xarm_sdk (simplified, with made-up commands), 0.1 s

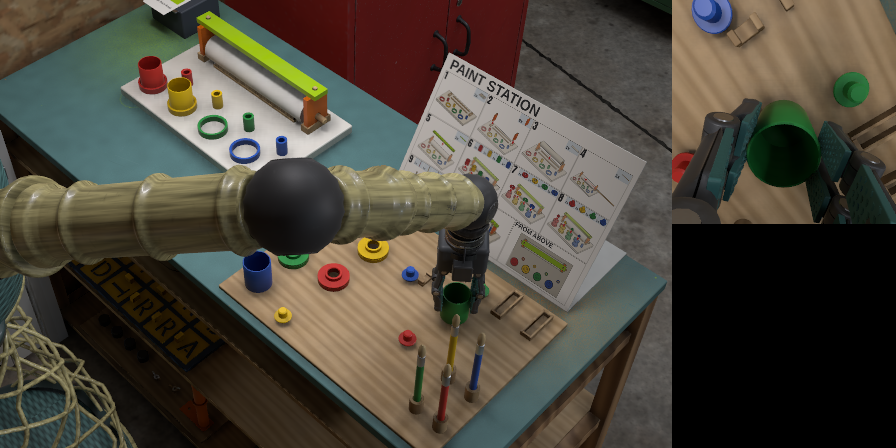R 706 -579 63, 1 0 -100, 69 -72 1, 47. Base. Camera -153 -1259 1407, 44 51 -73, 76 -65 0
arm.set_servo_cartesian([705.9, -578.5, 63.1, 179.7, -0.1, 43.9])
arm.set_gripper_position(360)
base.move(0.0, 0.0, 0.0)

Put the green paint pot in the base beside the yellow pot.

arm.set_servo_cartesian([705.3, -576.5, 69.9, 179.7, 0.0, 43.9])
arm.set_gripper_position(286)
